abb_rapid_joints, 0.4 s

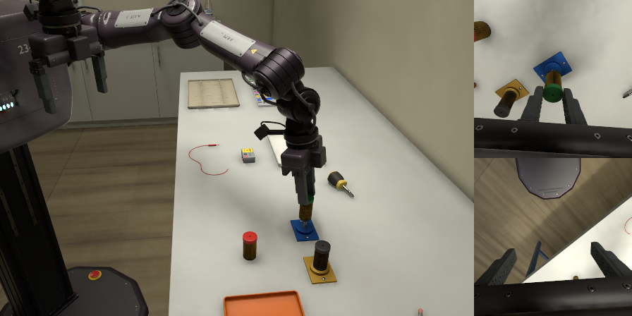R joints 159 15 -108 117 -55 59 -159, 307 10 323, 0 0 -100, 0 100 0, 110. L joints 102 14 -127 42 -65 28 123, 702 234 99, 18 0 -98, 1 100 0, 28. Torso joints 665. Camera 932 -433 600, -45 74 -51, 86 52 0
T_ROB_R: MoveAbsJ [158.9,14.9,-107.7,116.6,-54.7,59.1,-159.3], vmax, fine, tool0;
T_ROB_R: g_MoveTo 110.0;
T_ROB_L: MoveAbsJ [102.5,14.5,-126.9,41.9,-65.3,27.7,122.6], vmax, fine, tool0;
T_ROB_L: g_MoveTo 28.5;
Set_torso [665.5];

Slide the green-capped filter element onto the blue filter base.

T_ROB_L: MoveAbsJ [101.2,12.5,-128.0,38.4,-65.4,29.6,121.7], vmax, fine, tool0;
T_ROB_L: g_MoveTo 1.4;
